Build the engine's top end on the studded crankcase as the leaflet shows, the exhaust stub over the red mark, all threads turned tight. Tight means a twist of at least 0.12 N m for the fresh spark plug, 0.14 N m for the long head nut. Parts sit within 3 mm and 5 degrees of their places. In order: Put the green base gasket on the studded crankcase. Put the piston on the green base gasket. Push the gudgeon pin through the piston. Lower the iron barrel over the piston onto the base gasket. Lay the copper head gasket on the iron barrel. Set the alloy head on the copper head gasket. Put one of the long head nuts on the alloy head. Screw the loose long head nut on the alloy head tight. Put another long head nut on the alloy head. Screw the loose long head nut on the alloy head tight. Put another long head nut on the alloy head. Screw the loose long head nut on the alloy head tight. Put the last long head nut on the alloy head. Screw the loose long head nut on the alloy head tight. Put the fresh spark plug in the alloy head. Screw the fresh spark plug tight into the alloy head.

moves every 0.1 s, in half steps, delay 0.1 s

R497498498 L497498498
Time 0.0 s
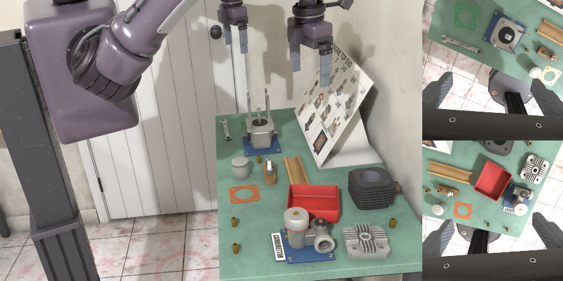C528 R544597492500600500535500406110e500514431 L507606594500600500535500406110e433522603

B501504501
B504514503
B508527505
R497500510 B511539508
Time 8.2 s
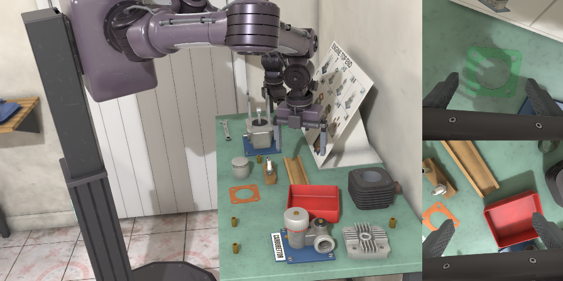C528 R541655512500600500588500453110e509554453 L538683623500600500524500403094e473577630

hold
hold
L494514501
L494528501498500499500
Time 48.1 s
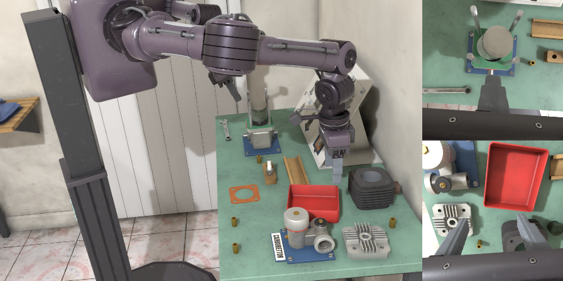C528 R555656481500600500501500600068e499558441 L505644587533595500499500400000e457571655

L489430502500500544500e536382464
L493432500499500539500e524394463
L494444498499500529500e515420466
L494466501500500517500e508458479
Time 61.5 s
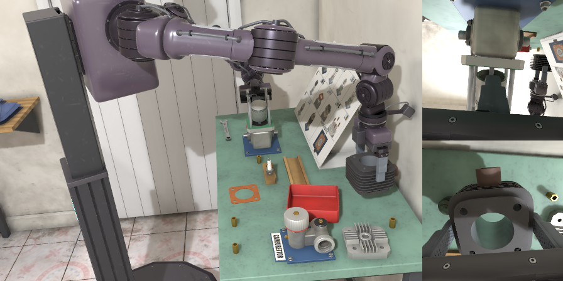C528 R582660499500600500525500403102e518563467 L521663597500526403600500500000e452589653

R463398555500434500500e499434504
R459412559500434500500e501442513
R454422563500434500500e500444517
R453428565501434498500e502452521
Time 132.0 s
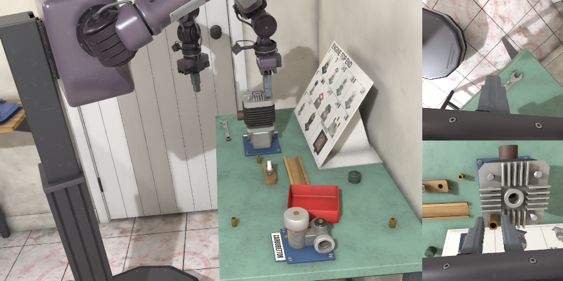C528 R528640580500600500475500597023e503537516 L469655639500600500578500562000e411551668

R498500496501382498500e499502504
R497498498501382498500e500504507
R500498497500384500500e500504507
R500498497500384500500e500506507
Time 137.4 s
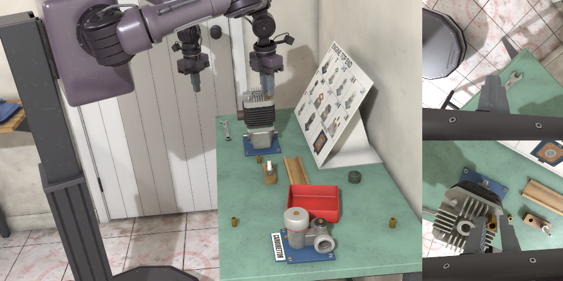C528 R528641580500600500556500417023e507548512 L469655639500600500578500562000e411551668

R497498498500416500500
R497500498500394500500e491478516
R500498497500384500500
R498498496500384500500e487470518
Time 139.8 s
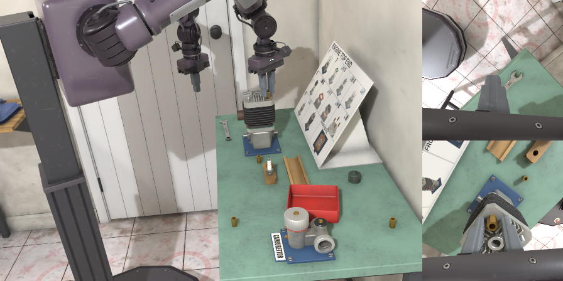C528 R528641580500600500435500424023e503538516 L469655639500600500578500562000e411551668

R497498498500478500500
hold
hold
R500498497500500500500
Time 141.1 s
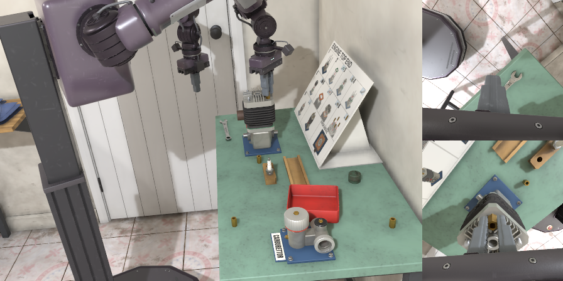C528 R528641580500600500425500433012e504539515 L469655639500600500578500562000e411551668

R498500496500606500500
R498500496500614500500
R500500497500616500500
R500500497500618500500
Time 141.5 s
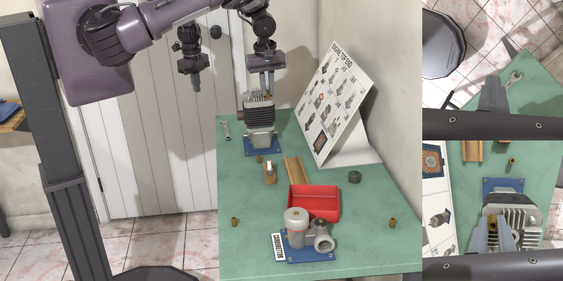C528 R528641580500600500402500522012e506546513 L469655639500600500578500562000e411551668

R500500497500618500500e503518502
R500500497500616500500e499504504
R500500497500616500500e498500506
R500500497500616500500e499504504
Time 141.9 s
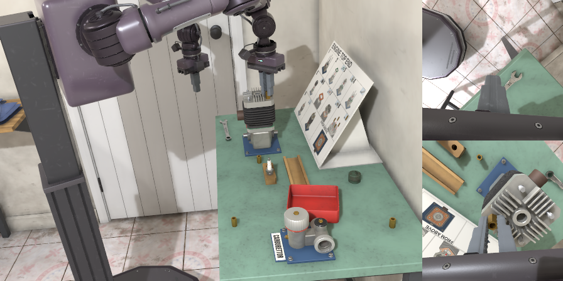C528 R528641580500600500446500584012e507548512 L469655639500600500578500562000e411551668

R500500497500618500500e499504504
R500500497500618500500e498500506
R501500496500616500500e499504504
R501500496500616500500e500506507
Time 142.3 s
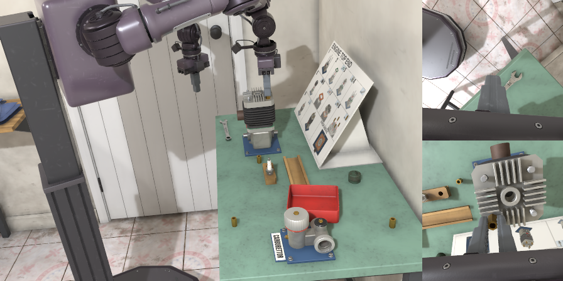C528 R528641580500600500531500595012e507548512 L469655639500600500578500562000e411551668

R501500496500618500500e498498506
R501500496500618500500e499502504
R499500494500616500500e500506507
R499500494500616500500e498500506
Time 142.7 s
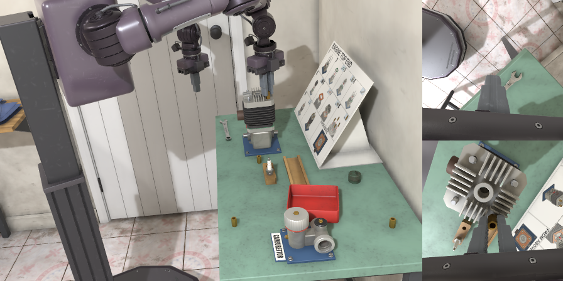C528 R528641580500600500594500535012e507548512 L469655639500600500578500562000e411551668

R499500494500618500500e499504504
R499500494500618500500e500504507
R499500494500614500500e499500509
R499500494500604500500e498500506
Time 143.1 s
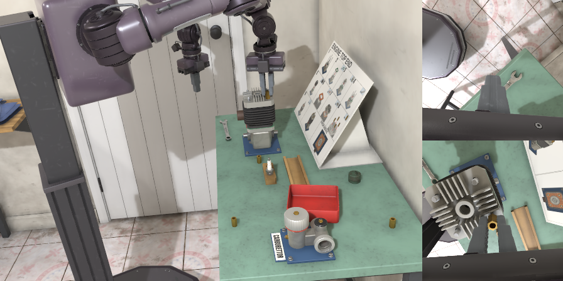C528 R528641580500600500587500450012e507548512 L469655639500600500578500562000e411551668

R498500496500590500500
R498500496500566500500
R498500496500544500500
R498500496500522500500
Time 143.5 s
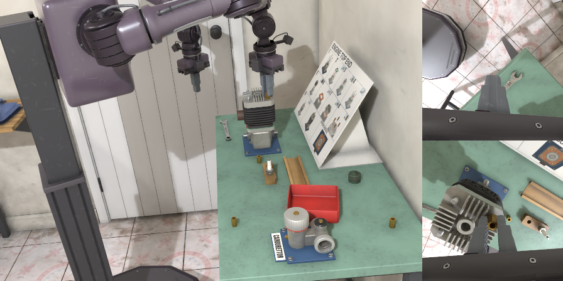C528 R528641580500600500550500413012e507550512 L469655639500600500578500562000e411551668

hold
hold
R498500496500498500511
R498500496500496500500
R498500496500492500500
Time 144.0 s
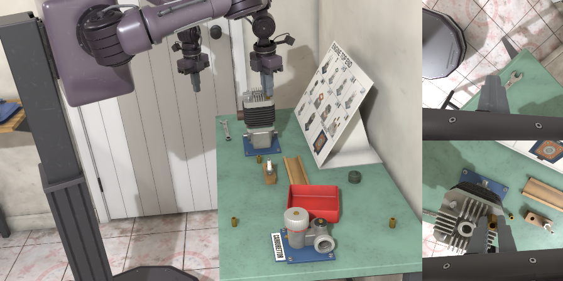C528 R528641580500600500548500412012e507550512 L469655639500600500578500562000e411551668

R498500496500486500500
R498500496500468500500
R500498497502446501500e496486509
R498498499500420500500
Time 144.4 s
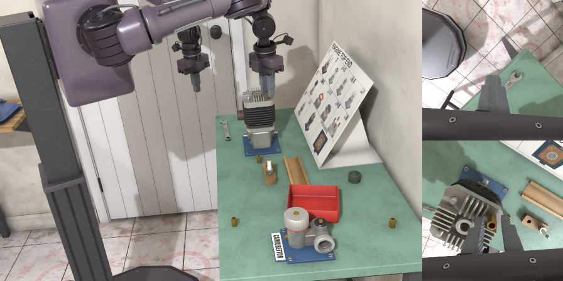C528 R528641580500600500564500423023e507548512 L469655639500600500578500562000e411551668

R497496498500402500500
R497498498500394500500e491476513
R500498497501392498500
R500498497500392500500
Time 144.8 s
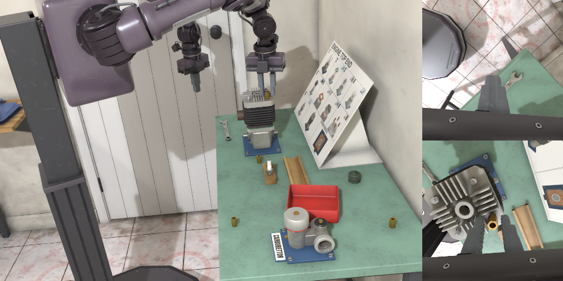C528 R528641580500600500599500486023e505543514 L469655639500600500578500562000e411551668

R498498496500392500500e487474518
R500498497500390500500
R498498496500392500500e494492508
R497498498502392501500e502506501
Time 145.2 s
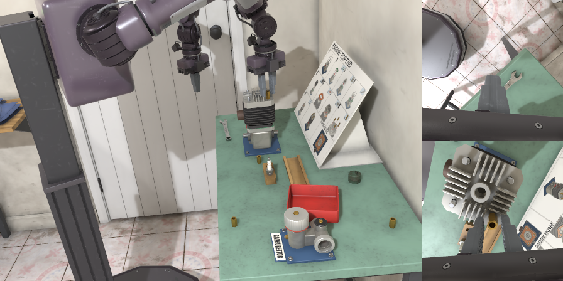C528 R528641580500600500577500564023e503538516 L469655639500600500578500562000e411551668

R499500494502392501500e503508500
R500500497501392498500e502510504
R498500499501392498500
R497498498500390500500e497498508
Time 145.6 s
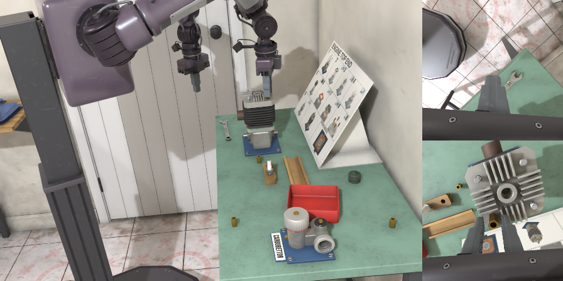C528 R528641580500600500506500600023e503538516 L469655639500600500578500562000e411551668

R498496496500390500500e499504504
R498498496500392500500e500506503
R500500497501392498500e500504503
R500500497501392498500e501504506
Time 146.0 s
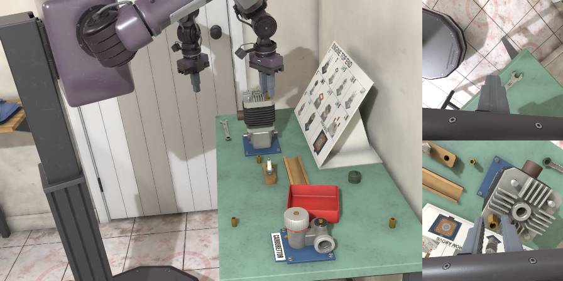C528 R528641580500600500430500571023e503538516 L469655639500600500578500562000e410551668

R498498496500392500500e501506506
R498498496500390500500e500506507
R500500497500390500500e498504506
R500498497500392500500e498502506
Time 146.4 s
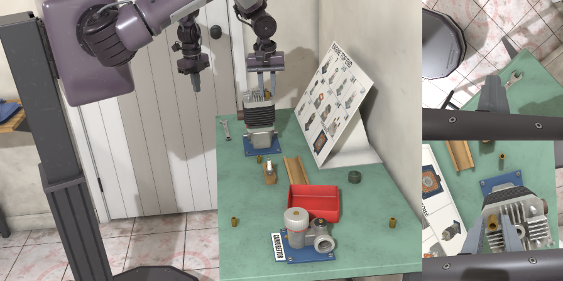C528 R528641580500600500400500496023e503538516 L469655639500600500578500562000e410551668

R500498497500394500500e498500506
R498498496500402500500e500504507
R497498498500416500500
R498500496502438501500
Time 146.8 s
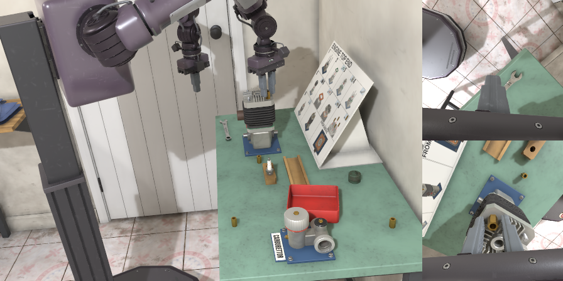C528 R528641580500600500430500428023e503537516 L469655639500600500578500562000e410551668

R498498496500460500500
R500498497500480500500
R498498499
hold
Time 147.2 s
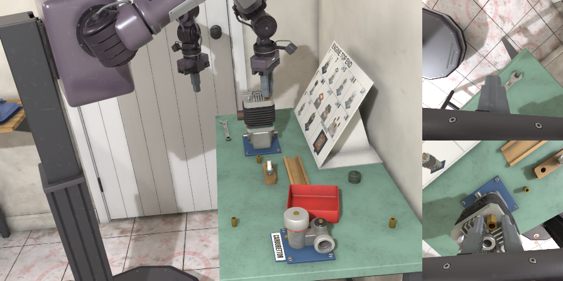C528 R528641580500600500452500412023e502536517 L469655639500600500578500562000e410551668

hold
R500498497500500500477
hold
hold
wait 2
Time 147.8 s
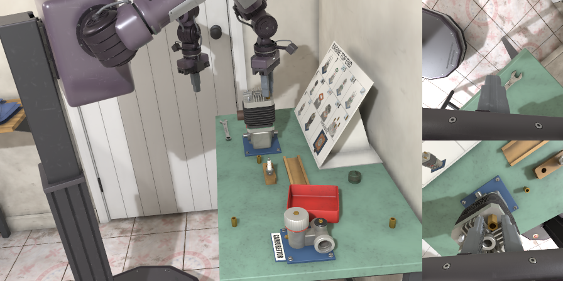C528 R528641580500600500452500412013e502536517 L469655639500600500578500562000e410551668

hold
R498500496500506500500
R498500496500528500500
R498500496500552500500
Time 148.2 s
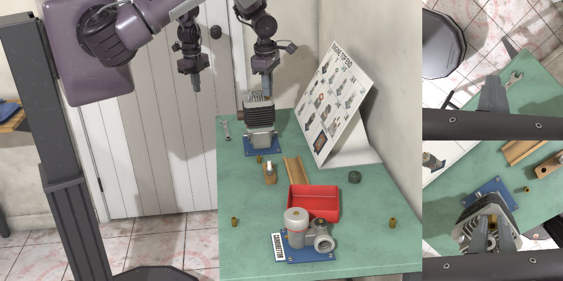C528 R528641580500600500448500415012e502537516 L469655639500600500578500562000e410551668

R498500496500580500500
R497500498500604500500
R497500498500612500500
R498500499500612500500
